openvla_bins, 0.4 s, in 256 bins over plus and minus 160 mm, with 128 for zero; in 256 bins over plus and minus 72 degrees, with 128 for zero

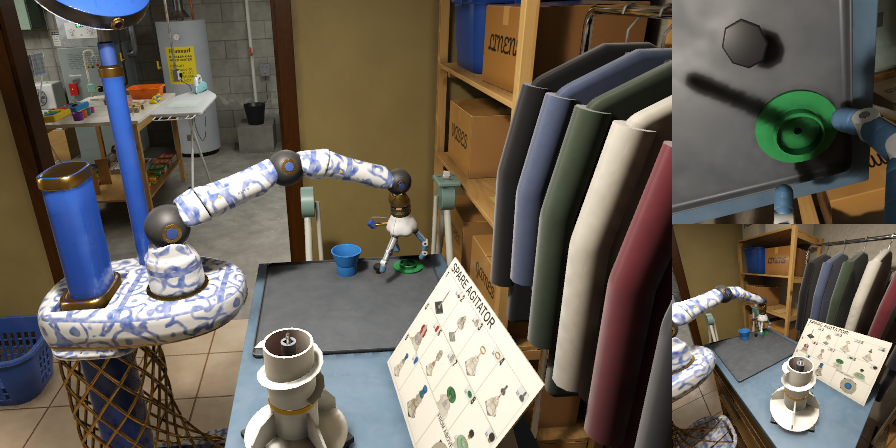R 209 98 1657, 13 87 48, 63 -45 63, 126, tips 0 -112 126, 44 25 146, -45 26 147. Base. Camera 803, -4 -92 -39

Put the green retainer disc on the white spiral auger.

129 135 132 128 128 128 227 128 128 128 128 128 128 128 128 128 128 128 128
